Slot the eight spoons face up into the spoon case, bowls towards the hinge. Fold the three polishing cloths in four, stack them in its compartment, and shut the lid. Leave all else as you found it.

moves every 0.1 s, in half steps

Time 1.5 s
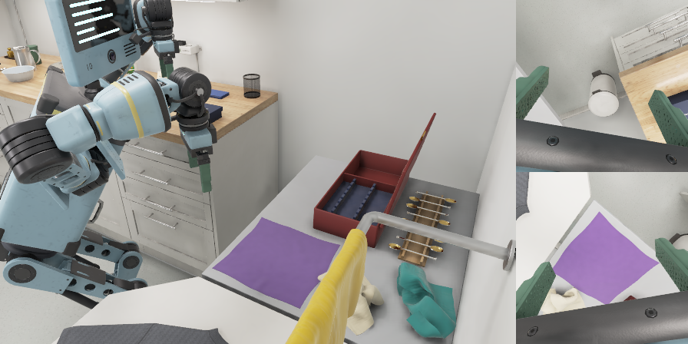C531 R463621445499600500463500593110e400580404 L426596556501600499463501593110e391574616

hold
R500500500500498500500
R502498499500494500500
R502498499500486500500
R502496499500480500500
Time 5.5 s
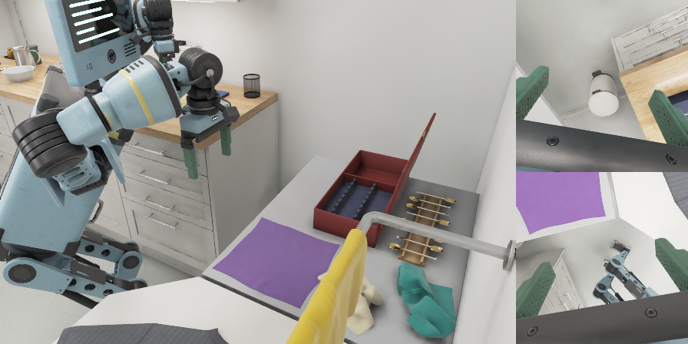C531 R471610440500600500448500414110e405579407 L426596556501600499463501593110e391574616

R502502499500498500500
hold
hold
hold
Re497492504
L500502500
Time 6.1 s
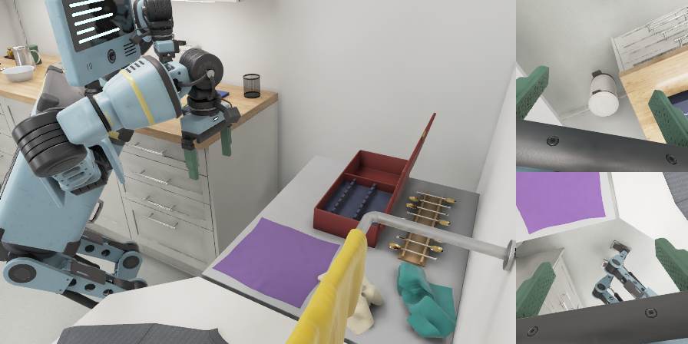C531 R471610440500600500449500414110e405579407 L426596556501600500463501593110e391574616

Re499492498 Le500496504
hold
R500502500e500490496 Le501490506
Re501488493 Le502486508
Re500484491 Le500482509
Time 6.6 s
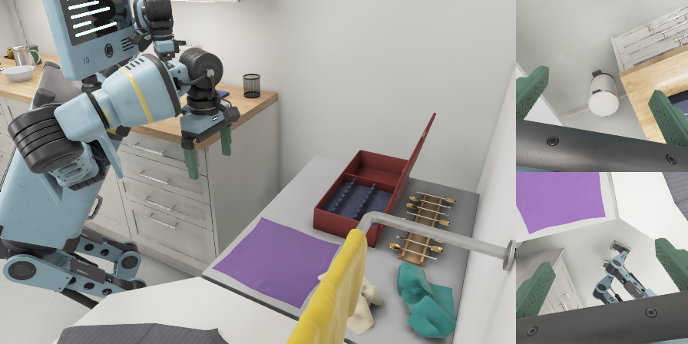C531 R471610440500600500449500414110e405576406 L426596556501600500463501593110e392572618

Re503484492 Le500484509
Re502482490 L500502500e500482509
R500502500e502480490 Le501480511
Re502478490 Le500478509
Re502478490 Le500478509
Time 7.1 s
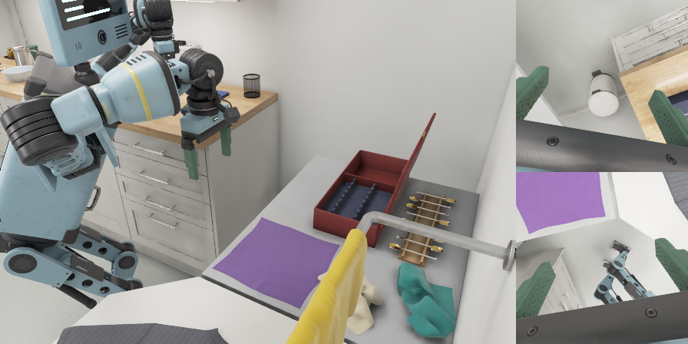C531 R471611440500600500449500414110e405571403 L426596556501600500463501593110e392566620

R502502499e504476489 L500502500e500476509
Re504474489 Le500474509
Re504472489 Le499472507
R500502500e503472492 Le497472508
Re503472492 L501502502e496474506
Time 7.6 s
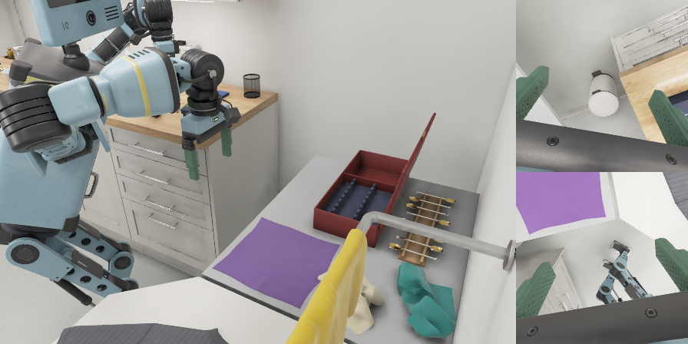C531 R471611440500600500449500414110e405563400 L426596556501600500463501593110e391559622

R500502500498500501500e505472493 Le496474506
Re505470493 L500500500e495470503
Re503470492 Le494470501
Re504468494 Le492470502
R500500500e504466494 Le491470500
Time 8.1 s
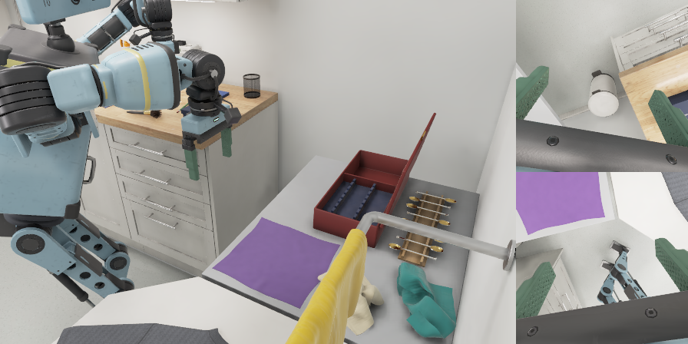C531 R471611440500600500449499414110e407555398 L426596556501600500463501593110e390551623

Re503464496 Le487466497
Re502464499 L500500500e486468494
R500500500e502470499 Le487474496
Re502476499 Le488480495
Re500478500 L500498500e488484495
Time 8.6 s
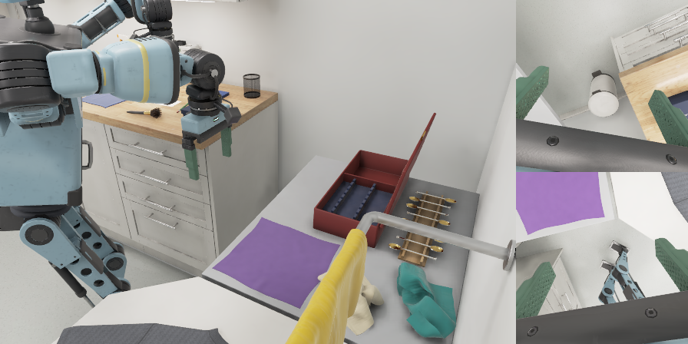C531 R471611440499600499449499414110e408546398 L426596556501600500463501593110e386543622

R500498500e498482501 Le488486495
Re498486501
R500498500 L500498500
Re497492499 L500496500e494492496
hold
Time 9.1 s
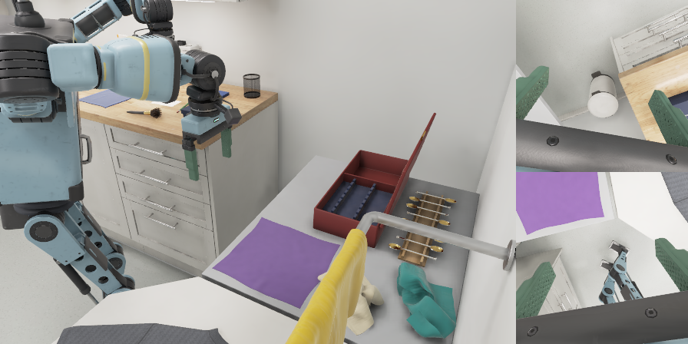C531 R471610440500600500449499414110e408543399 L426596556501600500463501593110e384541620

L499494498
R499502498500500500500
hold
R500496500
B501500501
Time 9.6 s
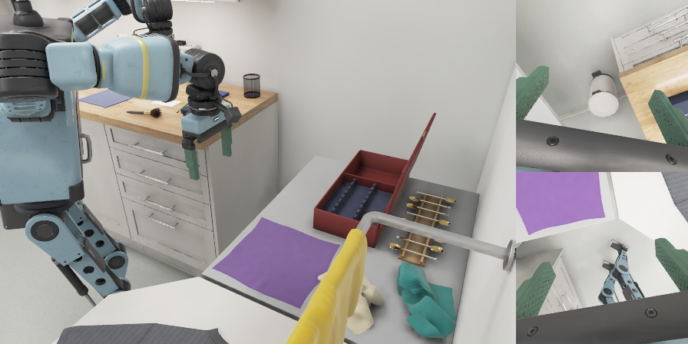C531 R471611440500600500449500414110e408543399 L426596556501600499463501593110e384540620

B506496507
B515490520
B526483534
L511502499 B536477546
B543473555
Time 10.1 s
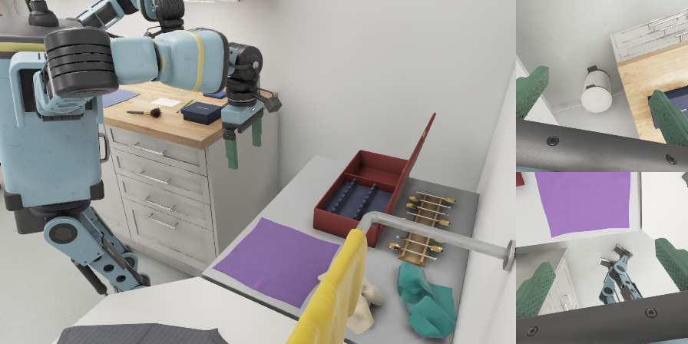C531 R495610453500600500459500409110e431543403 L436596563501600500452501588110e386540622

B547471560
B548471561
B546472559
B542474554
B535478545
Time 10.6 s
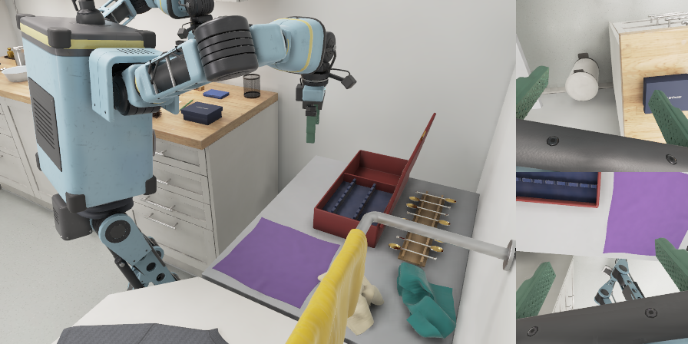C531 R536611486500600500480499402110e485542423 L455596580501600500434501575110e392540626

B526484534
B515491520
hold
B500500501
B500500500
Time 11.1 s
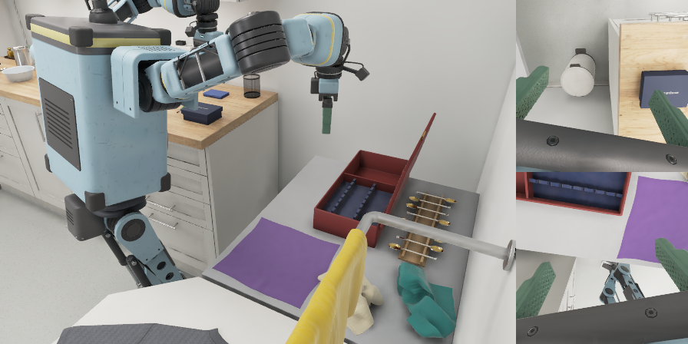C531 R543610495500600500485500401110e500542432 L457596584501600500430501571110e394540628

B502498502
B503497504
B504497505
B505497506
B505497506
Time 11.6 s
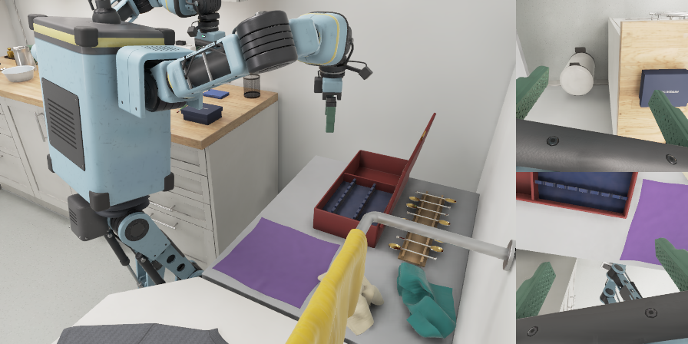C531 R546610497500600500487500401110e504543434 L458596585501600500429501570110e394540628

B505496507
B506496508
B507495509
B507495509
B508495510
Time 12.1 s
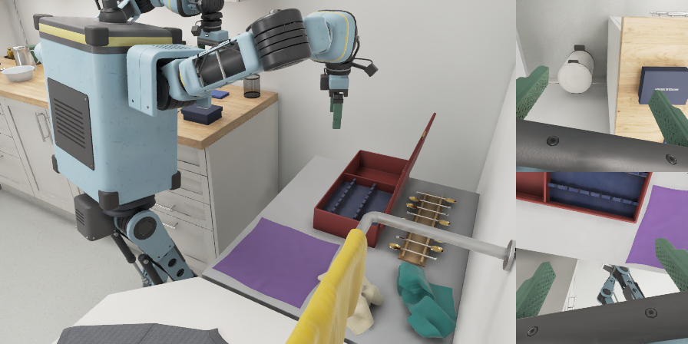C531 R551610503500600500490500400110e510543438 L461596588501600500427501568110e395540629

B508495511
B508495511
B508494511
B509494511
B509494511
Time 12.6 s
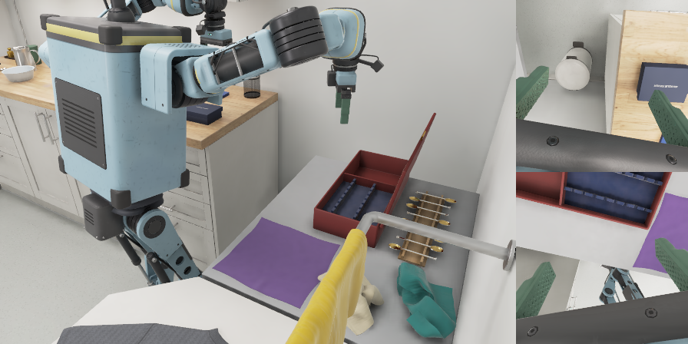C531 R557610511500600500495500400110e519543444 L463596592501600500424501565110e396540630

B509494511
B509494512
B508494512
B508495511
B508495510
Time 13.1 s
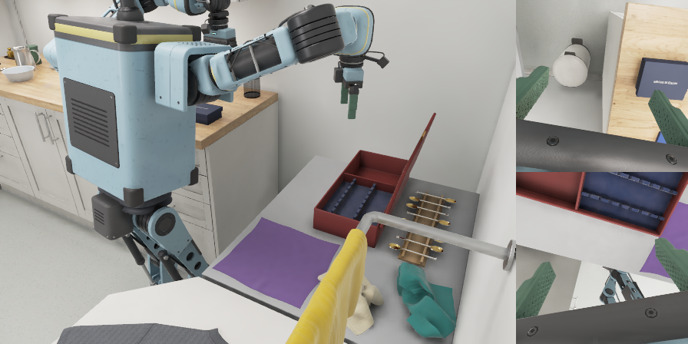C531 R562610519500600500499500400110e528543451 L465596596501600500421501562110e396540631

B508495510
B508495511
B507495510
B507495509
B506495508
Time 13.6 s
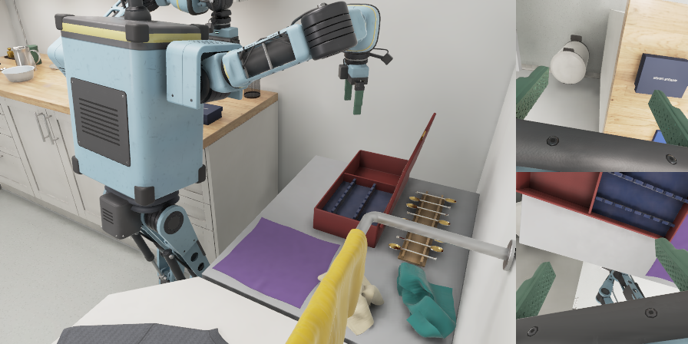C531 R567610527500600500503500400110e535543457 L467596600501600500419501558110e397540632

B506496507
B505497506
B504497506
B504498505
B503498504
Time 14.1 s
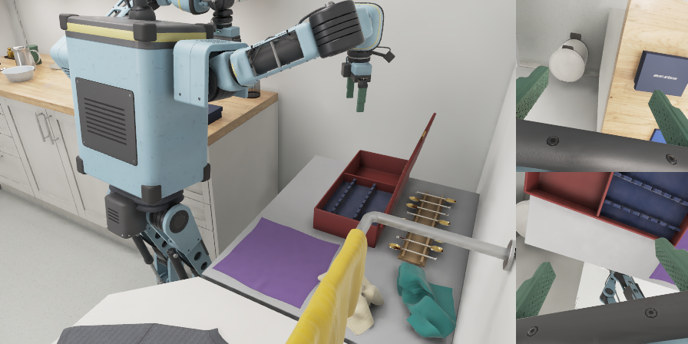C531 R570610531500600500505500400110e540543461 L468596602501600500417501556110e397540632

B502498503
hold
B501500501
hold
hold
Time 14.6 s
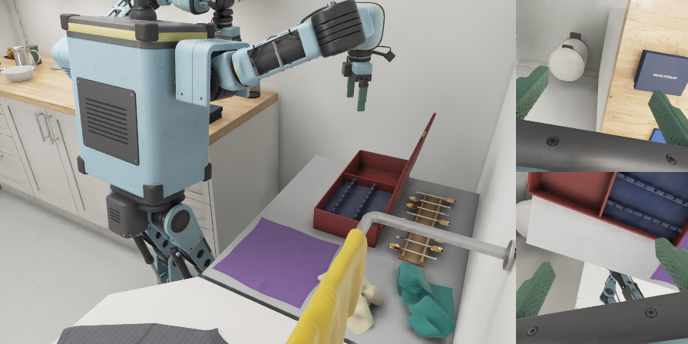C531 R571610532500600500505500400110e541543462 L469596603501600500417501556110e397540633

hold
hold
hold
hold
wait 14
R496500500 B501498500
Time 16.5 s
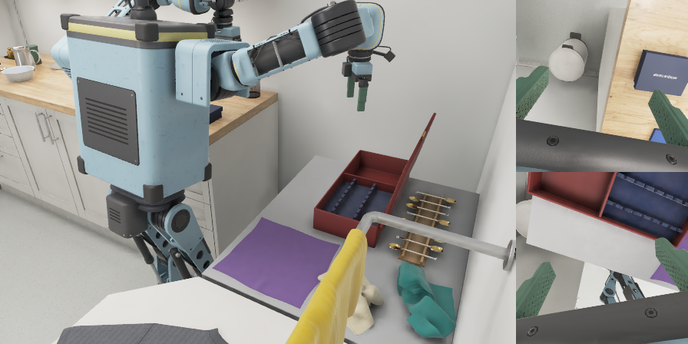C531 R571610532500600500505500400110e541543462 L469596603501600500417501556110e397540633

R488500499 B502496501
R488502499 B503494502
R488502499 B504493502
R490500498 B503494501
R493500499 B502496500
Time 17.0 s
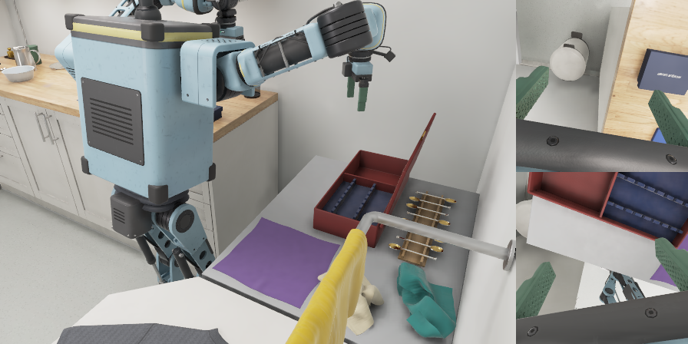C531 R571610533500600500506500400110e544543461 L472596603501600500417501556110e400540632

hold
hold
hold
hold
hold
